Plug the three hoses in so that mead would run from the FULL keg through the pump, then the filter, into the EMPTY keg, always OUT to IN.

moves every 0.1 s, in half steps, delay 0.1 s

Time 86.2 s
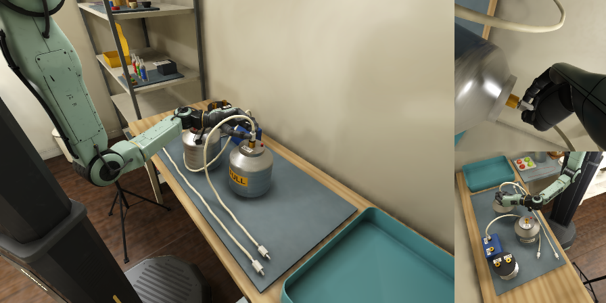C538 R521613422574512434567490573013t518537648i532570650m506569650r486552567e411600366

R499514496504500499500i495477491
R499514496504500499500
R499518496506500499500
R499520494506502499500
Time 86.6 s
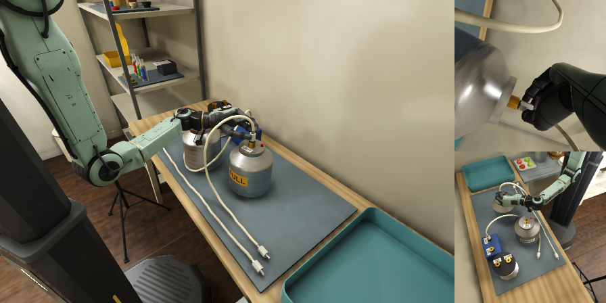C538 R521614422574513434567485573013t517538648i531570651m507570650r486552567e411600365

R497524493506502499500
R499520494506500499500
R500524492504500499500
R500526492
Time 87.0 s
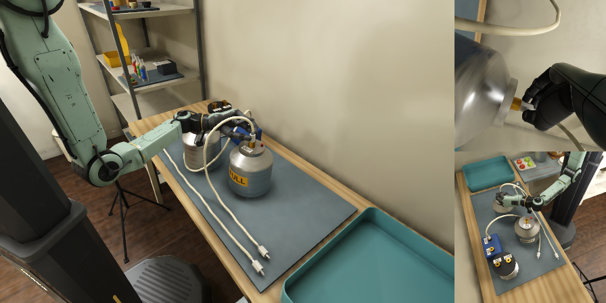C538 R521615422575514435566479572013t516539647i531570651m507571651r486552567e411600365

R500526492502502502500t508540482i496476490m499476488
hold
R501518494494500509500
R501514496487500514500
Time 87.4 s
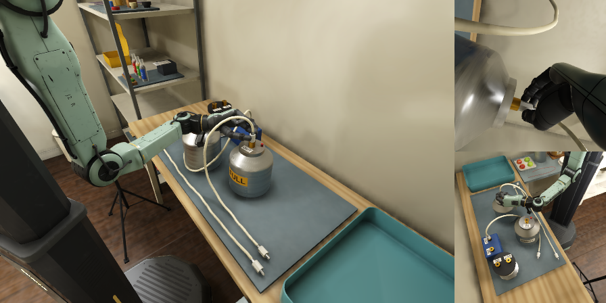C538 R521614422575513435566479572013t519538648i534569651m512571651r486552567e411600365

R502508498487500514500
R502502498490500510500
R501504496
R501508496
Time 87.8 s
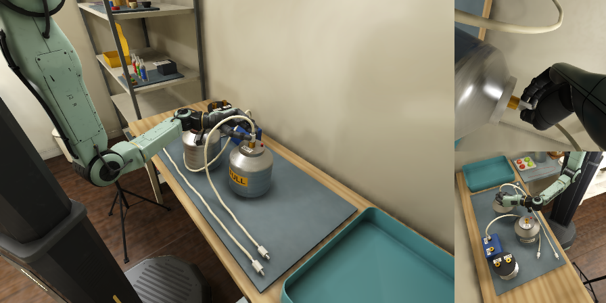C538 R521614422574512434567487573013t521538648i535570651m512570650r486552567e411600366

hold
hold
hold
R502500500500500500500
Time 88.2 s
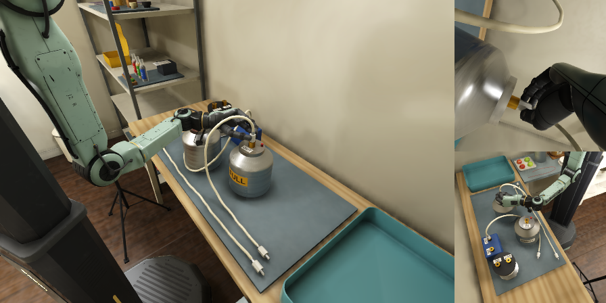C538 R521614422574512434567487573013t521538648i535570651m512570650r486552567e411600366

hold
hold
hold
R500500500500500500500
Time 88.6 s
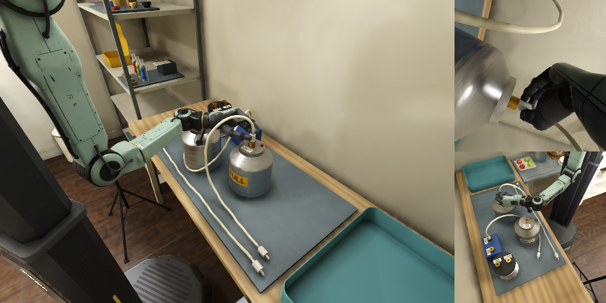C538 R521614422574512434567486573013t521537648i535569651m512570650r486552567e411600366

hold
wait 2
Rt502531489i494484494m495483493
Rt500509498i498495499m498495499
Rt500499500i500501500m501500500
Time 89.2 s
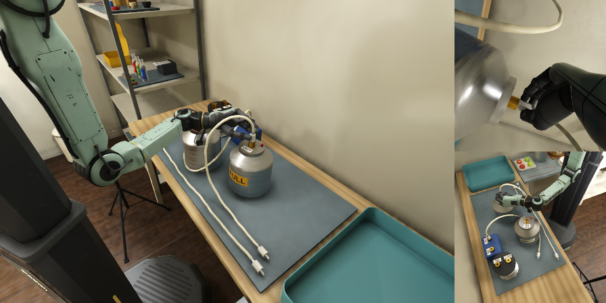C538 R521614422574512434567486573013t520537648i534570651m510570651r486552567e411600366

Rm502501500
Rt500500499i500501499m501501499
Rm500501499
Rt500498499i500503499m501504499
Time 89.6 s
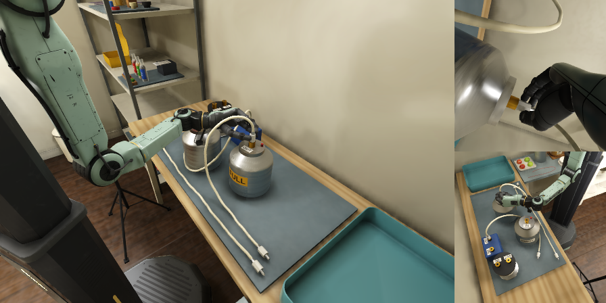C538 R521614422574512434567486573018t521534648i535571651m512571651r486552567e411600366

Rt499495500i499509500m500509499r500498504
Rt499491500i498512500m498513499r500497507
Rt499492501i498510500r500497508
Rt499496500i498505499m497505500r500498508
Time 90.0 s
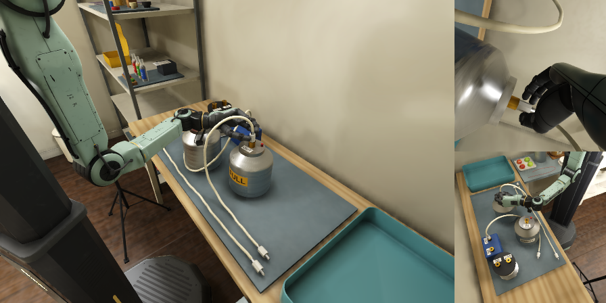C538 R521614422574512434567486573030t520530648i534579650m512579650r486550571e411600366

Rt500501501i498501500
Rt500503500m498499500r500500504
hold
R497500504500500502500
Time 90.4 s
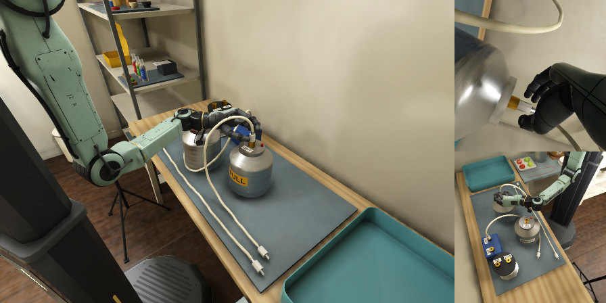C538 R521614422574512434567486573037t520527649i531584650m508584650r486548579e411600366

R485498515498498508500
R474492529498496512500
R473480542496492520500
R480468547497488528500
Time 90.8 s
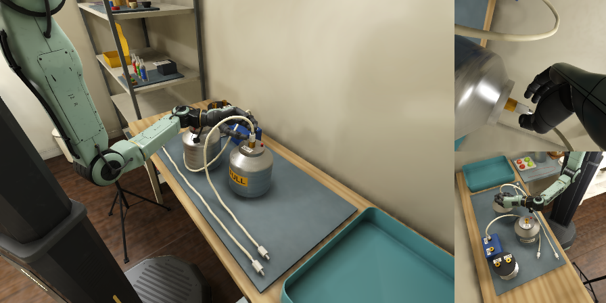C538 R517613427575516435566492574036t520528649i531584650m508584649r486549580e412600367

R490458549498482528500
R497452548501478527500
R502444551503474525500
R510438553505474525500
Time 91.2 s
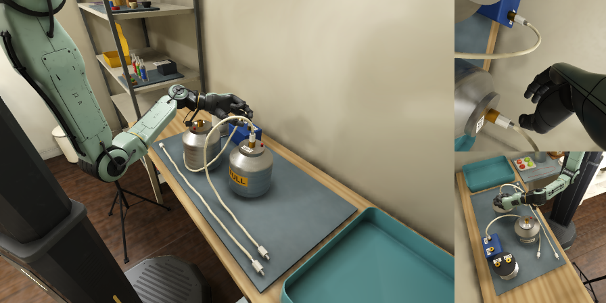C538 R515604439578532447555505584036t520528649i531584650m508584649r486549580e415600371

R526438554509480528500
R541446549512490531500
R555462529512502531500
R565476503512510531500
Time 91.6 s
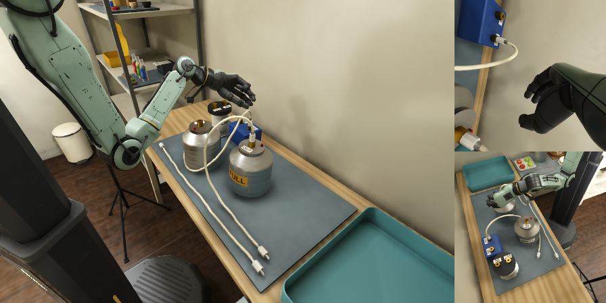C538 R522592450575552459543509590036t520528649i531584650m508584649r486549580e427597387

R570484467513516529500
R569486438513518525500
R563494419515516519500
R557502409515514515500
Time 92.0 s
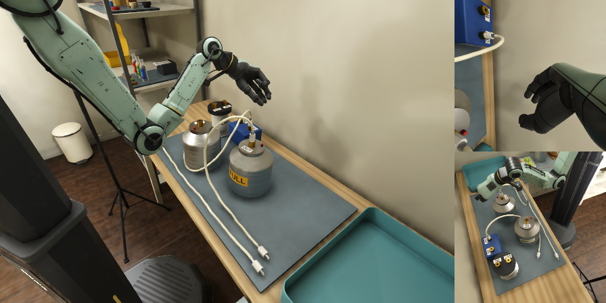C538 R534590443560568457550511586036t520528649i531584650m508584649r486549580e438594392

R550510404516512513500
R542518402514514513500
R536528403512516513500
R529534404512516513500
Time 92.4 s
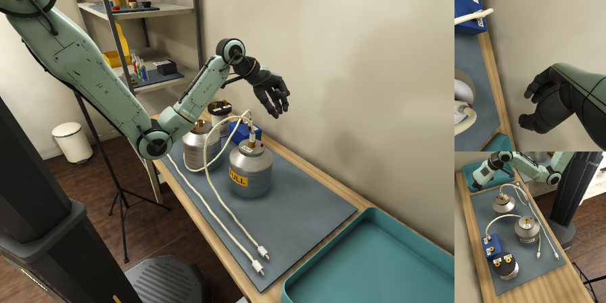C538 R546594420545580460558507581036t520528649i531584650m508584649r486549580e444594383

R521540404512514513500
R515546405512514513500
R506554407512514513500
R497558412512514513500
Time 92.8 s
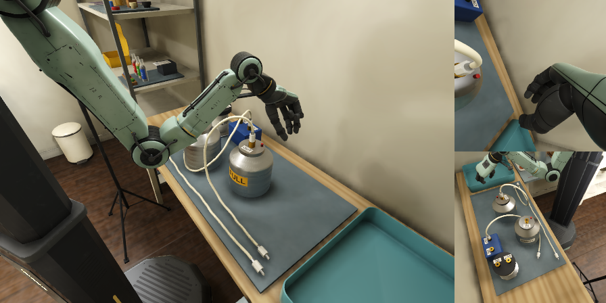C538 R549602401534587464565506576036t520528649i531584650m508584649r486549580e444595376

R490564416510516510500
R485566420510516510500
R479568420510514510500
R476570424511514508500
